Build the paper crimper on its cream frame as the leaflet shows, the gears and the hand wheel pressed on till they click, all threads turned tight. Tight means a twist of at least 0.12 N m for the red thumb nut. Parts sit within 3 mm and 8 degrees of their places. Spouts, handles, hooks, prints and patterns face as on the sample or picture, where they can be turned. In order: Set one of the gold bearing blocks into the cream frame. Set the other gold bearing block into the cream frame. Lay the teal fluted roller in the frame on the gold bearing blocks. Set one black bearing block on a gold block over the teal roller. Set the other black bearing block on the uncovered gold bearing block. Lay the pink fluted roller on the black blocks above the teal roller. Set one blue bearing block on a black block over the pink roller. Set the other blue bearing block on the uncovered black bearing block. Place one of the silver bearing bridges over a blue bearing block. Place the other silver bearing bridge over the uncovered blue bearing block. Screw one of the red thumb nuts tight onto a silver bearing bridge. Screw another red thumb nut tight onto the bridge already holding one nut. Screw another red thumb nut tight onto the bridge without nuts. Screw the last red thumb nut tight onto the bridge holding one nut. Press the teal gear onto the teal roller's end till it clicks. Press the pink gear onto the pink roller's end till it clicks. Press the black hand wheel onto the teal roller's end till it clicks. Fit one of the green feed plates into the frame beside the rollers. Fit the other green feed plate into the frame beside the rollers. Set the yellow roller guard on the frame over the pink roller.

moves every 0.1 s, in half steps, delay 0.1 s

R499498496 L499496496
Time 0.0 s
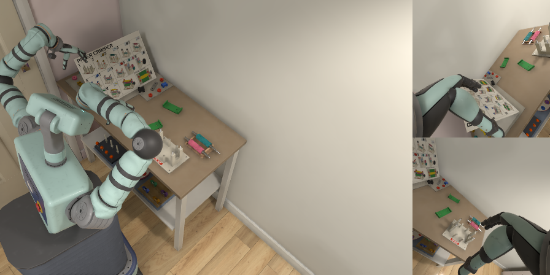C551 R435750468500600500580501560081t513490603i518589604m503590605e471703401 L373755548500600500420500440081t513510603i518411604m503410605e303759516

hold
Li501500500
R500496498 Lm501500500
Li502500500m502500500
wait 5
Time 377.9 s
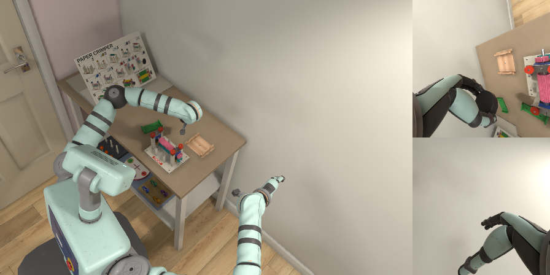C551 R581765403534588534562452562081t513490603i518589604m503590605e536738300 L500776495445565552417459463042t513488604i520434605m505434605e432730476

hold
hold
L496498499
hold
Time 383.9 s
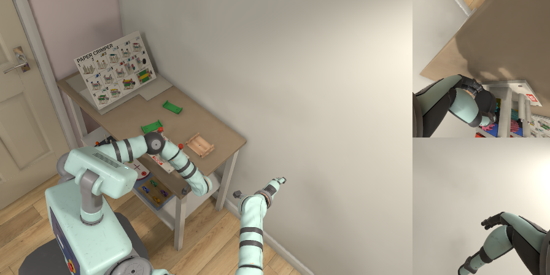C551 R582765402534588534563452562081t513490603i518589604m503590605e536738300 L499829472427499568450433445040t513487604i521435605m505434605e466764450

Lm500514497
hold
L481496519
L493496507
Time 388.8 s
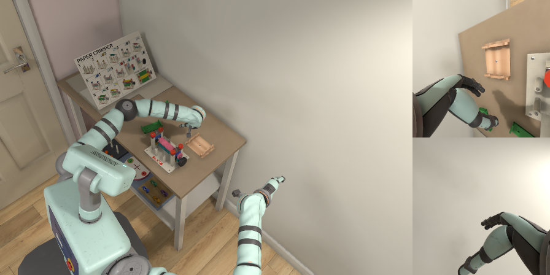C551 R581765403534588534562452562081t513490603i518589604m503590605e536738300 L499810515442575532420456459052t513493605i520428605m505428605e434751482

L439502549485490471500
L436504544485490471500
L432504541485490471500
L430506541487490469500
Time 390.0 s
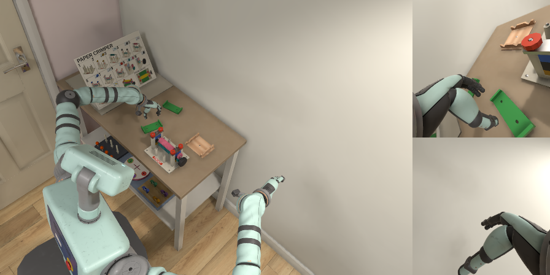C551 R581765403534588534562452562081t513490603i518589604m503590605e536738300 L455824537498600501414499450052t513493605i520428605m505428605e378754488

L492546499
L498526498
hold
hold
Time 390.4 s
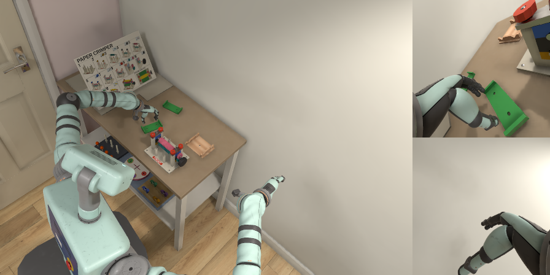C551 R581765403534588534562452562081t513490603i518589604m503590605e536738300 L454831538500600500414500449052t513493605i520428605m505428605e379757489

hold
hold
L501496496
L503496494
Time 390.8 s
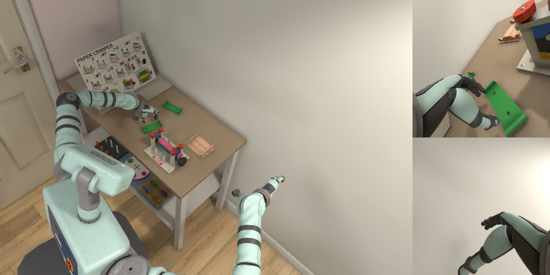C551 R581765403534588534562452562081t513490603i518589604m503590605e536738300 L454831538500600500414500449052t513493605i520428605m505428605e379756489

hold
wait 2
Lt500501500i500498500
Lt500509500i500489498m500494500
L500496498t499522497i499475493m499481497
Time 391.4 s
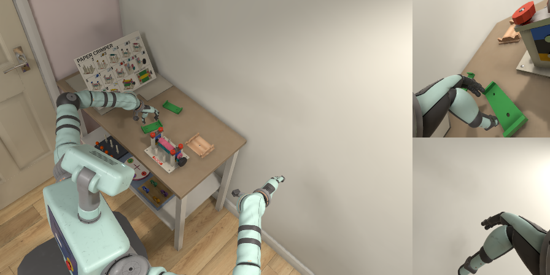C551 R581765403534588534562452562081t513490603i518589604m503590605e536738300 L455831537500600500414500449056t513495605i520426605m505427605e379756489

Lt500532489i498470489m499469491
Lt499529486i498472486m498470488
Lt499519487
Lt500508492m499489492
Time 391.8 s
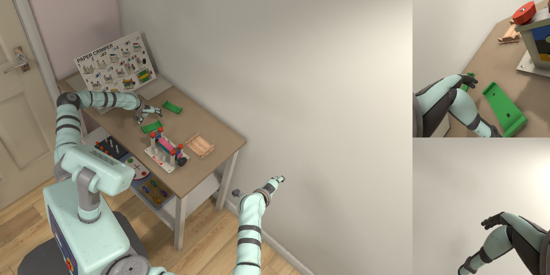C551 R581765403534588534562452562081t513490603i518589604m503590605e536738300 L455831537500600500414500449081t512526595i518395594m504397596e379756489

Lt501503496
hold
Lt500496504i500505504m500504504
Lm500504504
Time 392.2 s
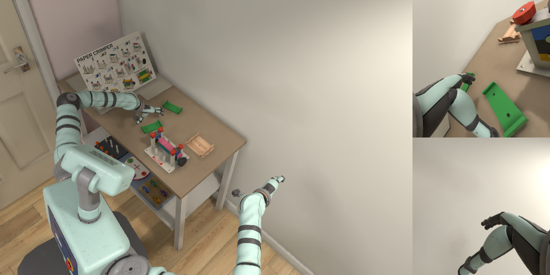C551 R581765403534588534562452562081t513490603i518589604m503590605e536738300 L455831537500600500414500449081t513530590i518391591m503390591e379756489

Lm500504504
Lt500497502i500504504m500505504
Li500504503
Lt500498501
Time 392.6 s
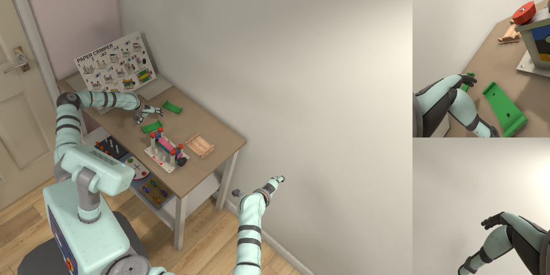C551 R581765403534588534562452562081t513490603i518589604m503590605e536738300 L455831537500600500414500449081t513526594i518397596m504396597e379756489

Lt500498502
Lt501500500i500502501m500501500
Lt500493503i499507503m500504501
Lt500499501i500499500m500501500
L498502498t500493504i500504502m500503501
L498514498t500486506i500508503m500505502
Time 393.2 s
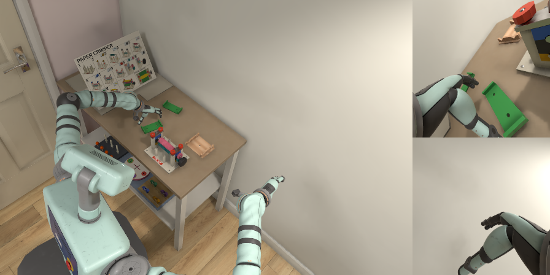C551 R581765403534588534562452562081t513490603i518589604m503590605e536738300 L455831537500600500414500449081t513521597i518401598m504400598e379757489

L498522498t501479507i499515504m500508502
L500524498500498498500t500506496i500495497m500497499
L501524496t500513494
L499522496500500500500
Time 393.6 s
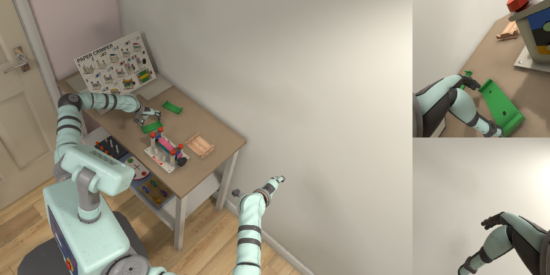C551 R581765403534588534562452562081t513490603i518589604m503590605e536738300 L455836537500600500414500449081t513508602i517411601m504405600e380759489

L498516498t500508496
Lt500503498
Li500499500
hold
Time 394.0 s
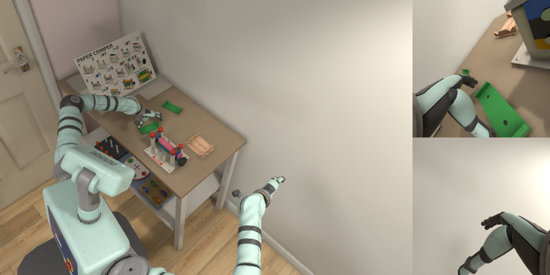C551 R581765403534588534562452562081t513490603i518589604m503590605e536738300 L455839537499600499414499449081t513525594i518399596m504399598e381761489

Lt500498501
Lt500497502
L496502497t500496503
Lt500495503
Lt500498502i500498499m500497499
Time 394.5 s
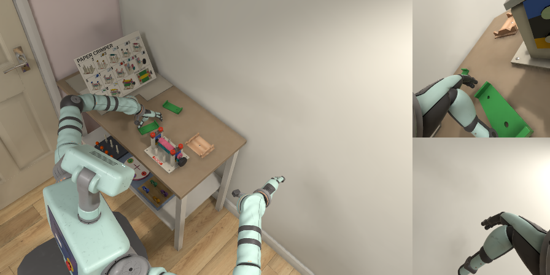C551 R581765403534588534562452562081t513490603i518589604m503590605e536738300 L455839537499600499414499449081t513526594i518398596m504399598e381761489

L498490500m500497498
L500472500
L496458497t499499500i500499499m500499499
L491456494500496498500t500501499
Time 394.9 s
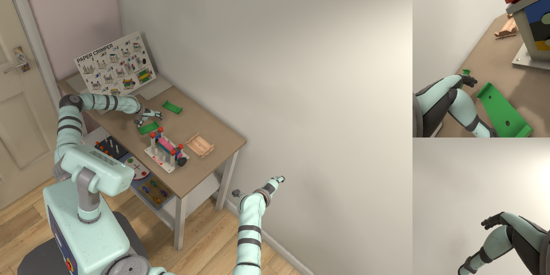C551 R581765403534588534562452562081t513490603i518589604m503590605e536738300 L455836537500600499414499449081t513524596i518397596m504396596e379758489

L482470487500492498500
L474488485500492498500
L481496491500494500500
L493498495
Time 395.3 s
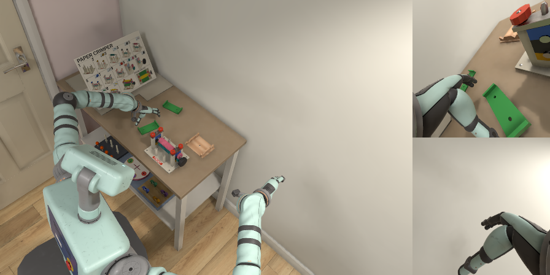C551 R581765403534588534562452562081t513490603i518589604m503590605e536738300 L451831536501600500417501445081t513525595i518396595m504396596e376755487

hold
hold
L498510498t500498501i500502501m500501501
L498522498502500500500t500497501m500501500
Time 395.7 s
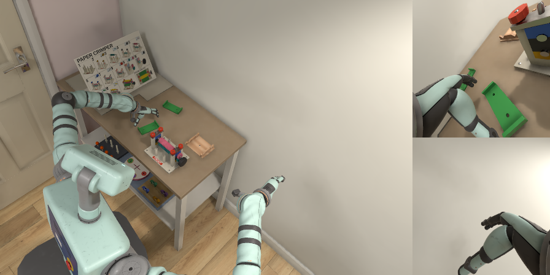C551 R581765403534588534562452562081t513490603i518589604m503590605e536738300 L450831535500600500417500444081t513525595i518396595m504396596e375754487

L500526498t500490505i500507503m500504501e517508507
L500524498t500498501i500501500m500501500
L500520498t500491505i500506503m500504502
L498518498t501484506i500510504m500506502
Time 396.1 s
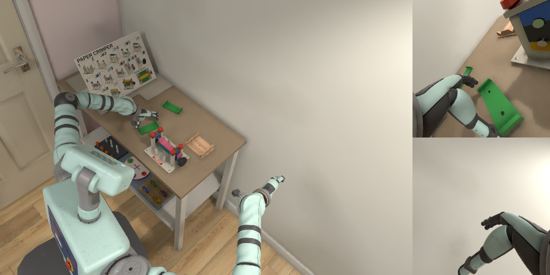C551 R581765403534588534562452562081t513490603i518589604m503590605e536738300 L451837535500600500417500444081t513519598i518401597m504398597e377756488

L498508498t501479507i499513505m500508503
Lt501483505
L500502498t500492503i500506503m500502502
Lt500499500i500502502m500500501
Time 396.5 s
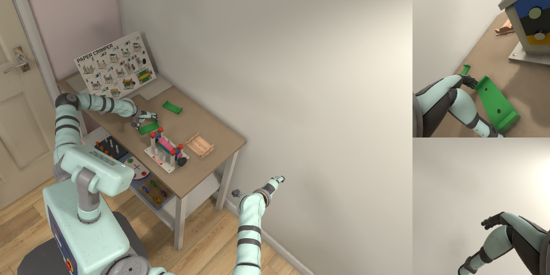C551 R581765403534588534562452562081t513490603i518589604m503590605e536738300 L450839535500600500417500444081t513515600i518403598m503402598e378757488

L500498498t500503498i500500501m500499500
L500482498t500503498i500499500m500498500
L500464498t500503499i500502501m500501501
L498456498t500500501
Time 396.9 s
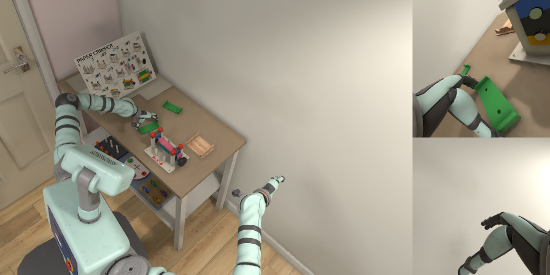C551 R581765403534588534562452562081t513490603i518589604m503590605e536738300 L450838535500600500417500444081t513517599i518402598m503401599e378757488

L498460498t500505498i500497498m500498499
L499476496t499504498
hold
Lt500502498
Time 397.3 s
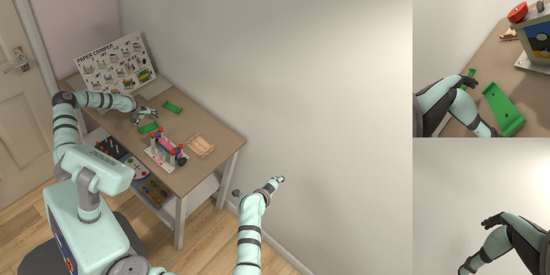C551 R581765403534588534562452562081t513490603i518589604m503590605e536738300 L450831535500600500417500444081t513521598i518400597m503400599e375754487

hold
L498500498t501504497i500496498m500496497
L500510500500502500500i500496497
L500520502i500497498
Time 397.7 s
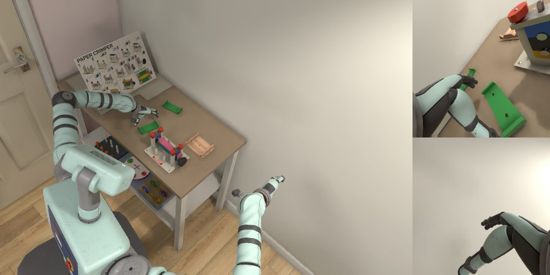C551 R581765403534588534562452562081t513490603i518589604m503590605e536738300 L450832535500600500417500444081t513524596i518398596m503398598e375754487

L500524500500502500500
L500524498
L498522500
L498516498
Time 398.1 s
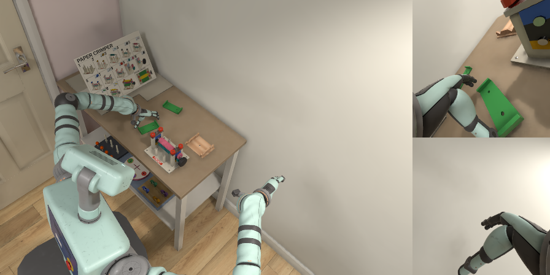C551 R581765403534588534562452562081t513490603i518589604m503590605e536738300 L451837536500600500416500445081t513526594i518395594m503395595e377757488

L499506496
hold
L500496498
hold
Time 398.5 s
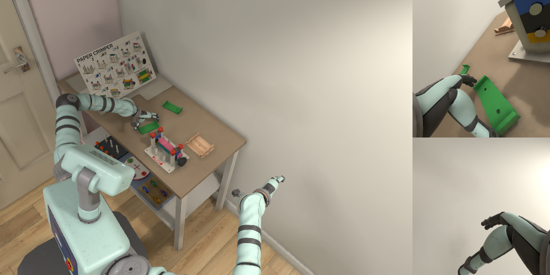C551 R581765403534588534562452562081t513490603i518589604m503590605e536738300 L450840536500600500416500445081t513526594i518395594m503395595e378758488

Lt500496503i500505504m500504503
Lt500495503i500506504m500505503
L498496498i500506504m500505504
Lt500497502i500507504m500505503
Lm500505503
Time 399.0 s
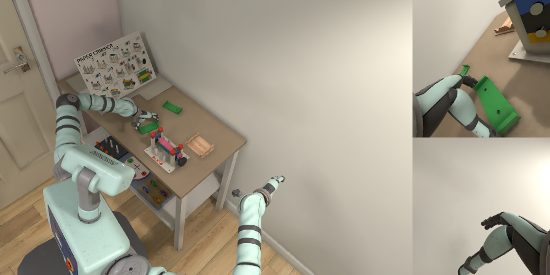C551 R581765403534588534562452562081t513490603i518589604m503590605e536738300 L451840536500600500416500445081t513522596i518400598m503399598e378758488

Lt500499501i500505503m500505503
Lt500503498i500499500m500505503
Li500499499m500504503
Lm500505503
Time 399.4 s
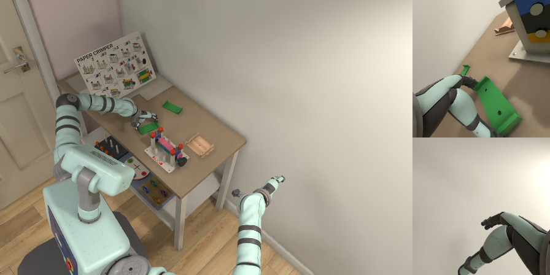C551 R581765403534588534562452562081t513490603i518589604m503590605e536738300 L450840536500600500416500445081t513522597i518403600m503405602e378758488

Lm500505503
Lm500503501
Lt500495503i500503502
Lt500490505i500507503m500503500
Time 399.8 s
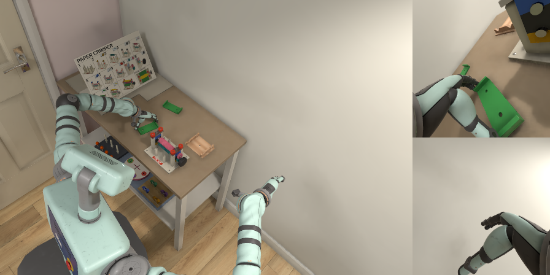C551 R581765403534588534562452562081t513490603i518589604m503590605e536738300 L450840536500600500416500445081t513524596i518403599m503408604e378758488

Lt500485506i500510504m500505500
Lm500507501
Lt499487505i500510504m500511502
hold
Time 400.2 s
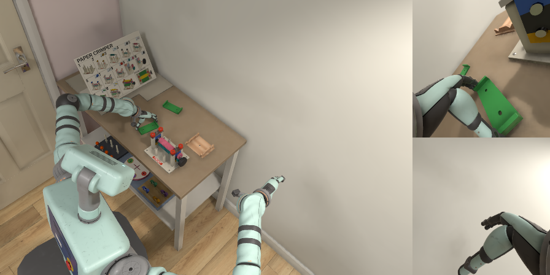C551 R581765403534588534562452562081t513490603i518589604m503590605e536738300 L450840536500600500416500445081t514519599i518406601m503407604e378758488

Lt498489504i500511504
hold
L500492498
L505470497500504500500
L513450494500510500500
